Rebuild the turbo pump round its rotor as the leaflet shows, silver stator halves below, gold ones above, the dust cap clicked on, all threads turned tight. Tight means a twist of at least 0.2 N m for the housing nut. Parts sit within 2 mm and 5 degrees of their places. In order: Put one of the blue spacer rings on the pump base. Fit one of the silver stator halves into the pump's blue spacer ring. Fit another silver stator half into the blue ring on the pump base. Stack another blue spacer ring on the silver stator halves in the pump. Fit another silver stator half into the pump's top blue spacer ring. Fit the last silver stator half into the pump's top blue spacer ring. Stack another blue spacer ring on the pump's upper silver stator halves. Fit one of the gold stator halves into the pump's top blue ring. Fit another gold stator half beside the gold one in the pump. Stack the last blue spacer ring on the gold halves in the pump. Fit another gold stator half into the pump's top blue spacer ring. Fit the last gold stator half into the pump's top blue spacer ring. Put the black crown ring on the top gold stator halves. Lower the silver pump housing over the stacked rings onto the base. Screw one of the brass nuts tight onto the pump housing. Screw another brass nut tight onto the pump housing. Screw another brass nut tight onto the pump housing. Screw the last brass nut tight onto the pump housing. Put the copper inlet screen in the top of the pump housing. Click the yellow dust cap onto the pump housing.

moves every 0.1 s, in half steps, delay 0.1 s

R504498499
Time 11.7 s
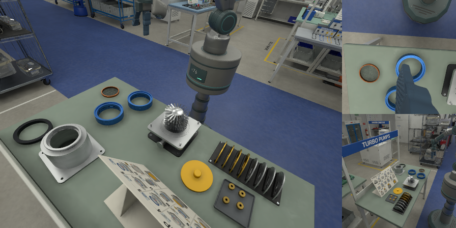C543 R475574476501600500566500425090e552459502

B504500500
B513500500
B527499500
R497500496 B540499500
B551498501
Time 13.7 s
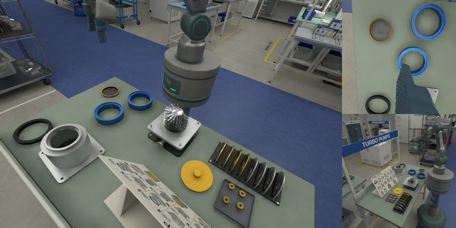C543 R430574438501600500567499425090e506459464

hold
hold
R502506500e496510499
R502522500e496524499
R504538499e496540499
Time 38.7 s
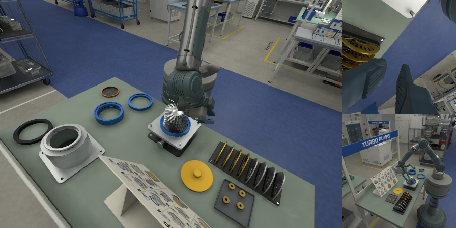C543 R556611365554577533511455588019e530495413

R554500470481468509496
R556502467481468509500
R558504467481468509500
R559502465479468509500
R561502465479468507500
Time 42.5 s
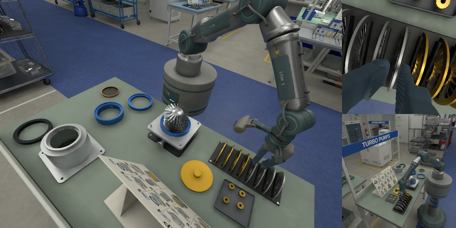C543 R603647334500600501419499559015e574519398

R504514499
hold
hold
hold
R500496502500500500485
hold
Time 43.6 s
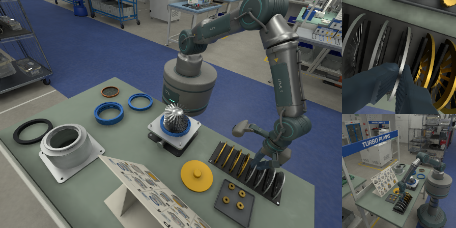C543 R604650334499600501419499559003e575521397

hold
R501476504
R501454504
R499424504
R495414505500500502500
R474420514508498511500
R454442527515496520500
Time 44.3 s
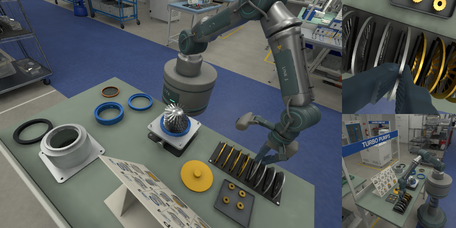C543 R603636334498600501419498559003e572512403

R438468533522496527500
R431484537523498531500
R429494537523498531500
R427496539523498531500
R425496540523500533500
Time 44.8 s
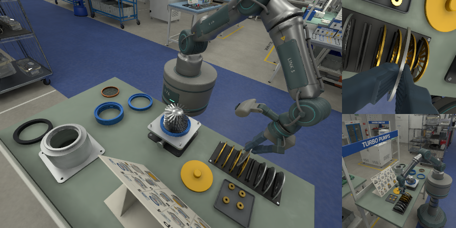C543 R589629341478596517420472554003e572512402

R425494540521500533500
R427494539521500533500
R431494539523500533500
R434494534523502533500
R436494534521502533500
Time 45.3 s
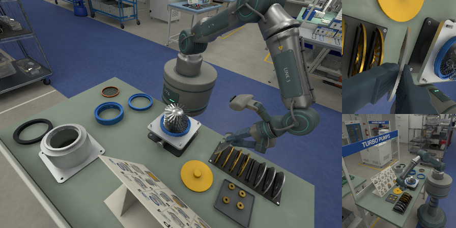C543 R569628351452580536434440544003e572519397

R438492533521500533500
R440492533521500533500
R446490530521500533500
R450492528521500531500
R452496527519500530500
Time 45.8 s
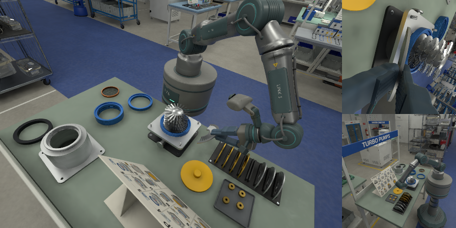C543 R554627359433555550455416531003e572527392

R455504527516502528500
R465518523511500519500
R476528518
R488520512
R495508507
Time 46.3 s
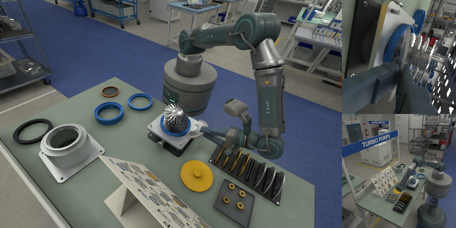C543 R546630363425538554469408522003e572534388

hold
hold
R487506510503500504500
R474514518505500507500
R469516521508500511500
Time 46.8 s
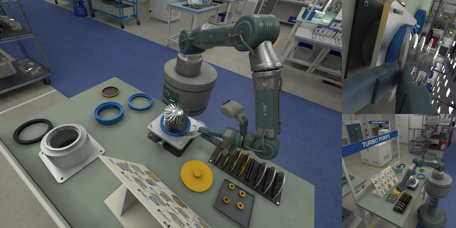C543 R542633365424536555471407520003e571536387

R474508518508500511500
R480506517510500513500
R484504515510500513500
R482504515508500513500
R482502515506500511500
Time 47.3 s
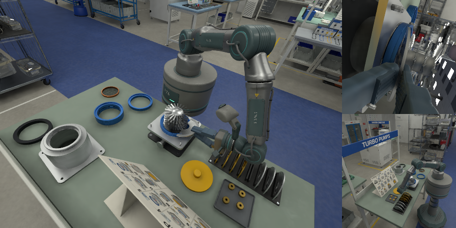C543 R537635369421523557481403513003e570542384

R488500512
R495498507
R497496507500500500500
hold
R497498507500500500516
hold
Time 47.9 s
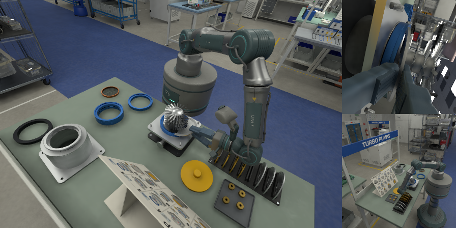C543 R536636370421520558484402511003e570544384

hold
hold
R504498499
R517496489497500494500
R531496477493500491500
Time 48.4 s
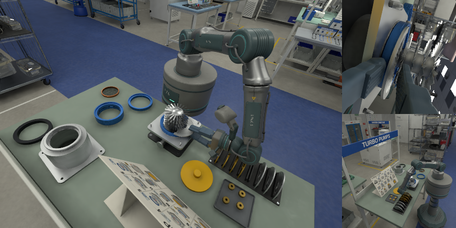C543 R536635370421520558483402511021e570544384

R537502474490500489500
R534510481492500489484
R519514491493500491500
R504512499495500493500
R489506510
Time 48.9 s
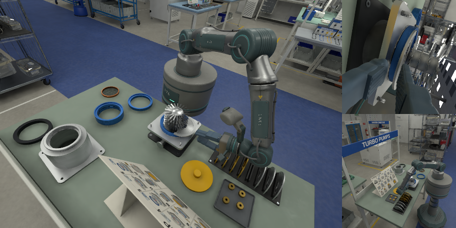C543 R543638365423530556475405517002e572543384

R482500515
R477498520
R477498520
R479498519
R480496517
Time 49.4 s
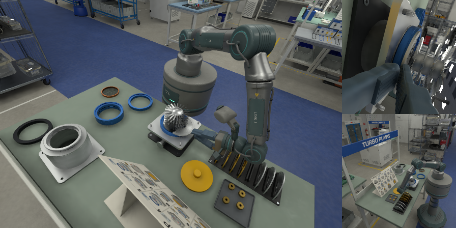C543 R538638368423531556474405517002e570540385

R482496515
R486496512
R491498509
R495498507
R497498505
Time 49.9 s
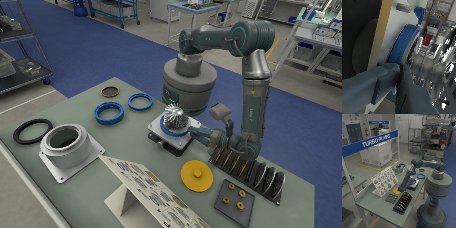C543 R534638371423531556474405517002e568538385

R497498505
hold
R499496504498502500500
R498496502496502499500
R496496499491502497500
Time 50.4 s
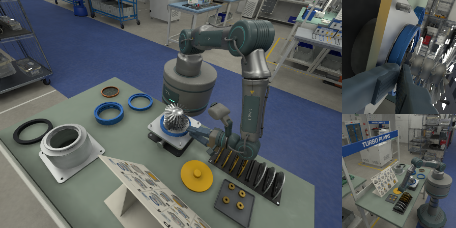C543 R534638371424532556474405518002e568538385

R493496497490502498500
R493496497490504498500
R493496497490504498500
R495494497490502498500
R495496497490502498500
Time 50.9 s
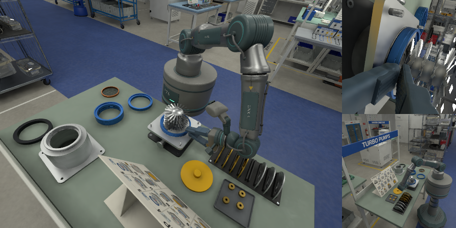C543 R532638370426538555473408527002e565534386

R495496495490502498500
R493496495490504498500
R493496497490504498500
R492498503491502497500
R489502506
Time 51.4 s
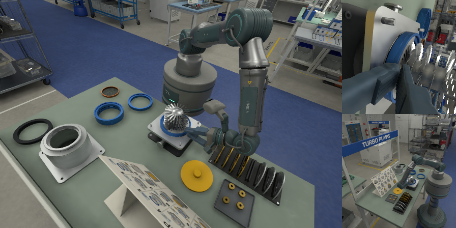C543 R530638368428545553471411536002e563530387

R491506507
R495510505
R498506502498500500500
R500502500
R502500500
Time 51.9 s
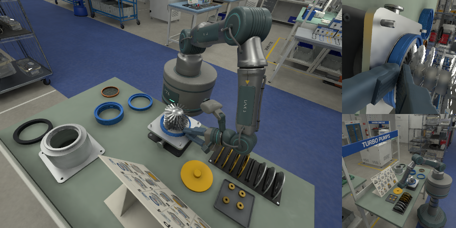C543 R529639369428546553471412537002e562531387

R502500498
R502500500
hold
hold
R506490499
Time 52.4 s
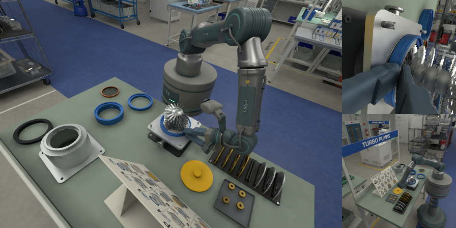C543 R529639368428546553471412537002e562531387

R515476494
R530452481
R544438471500500498500
R559438465495500491500
R570452465489498483500
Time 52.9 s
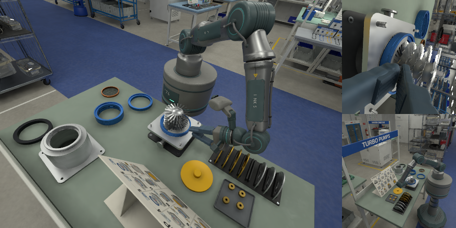C543 R538629362430548552469413538002e565526390

R578474464484496476500
R585498461481496470505
R591510458479496467500
R594514456479496467505
R598512455479496467500
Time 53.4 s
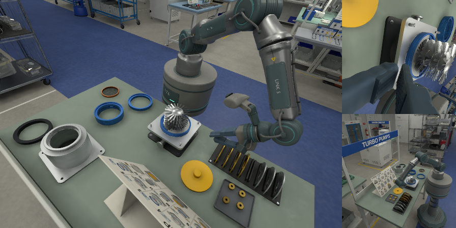C543 R560628351443572540448431550007e570521395

R602512454479494467503
R606512452479494467500
R608512452481494466500
R608512452481494466500
R608512450479496467503
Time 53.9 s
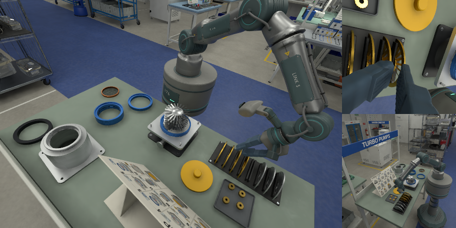C543 R586631338464590524429457556010e576522397

R608512452479496467500
R608512452481496466500
R608510452481496466500
R604508452481498466500
R583506461484498472500
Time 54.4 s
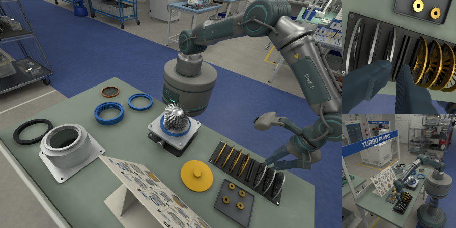C543 R614634325490599507420488558013e581526396

R561504473487498480500
R532502487492500487500
R512500498
hold
hold
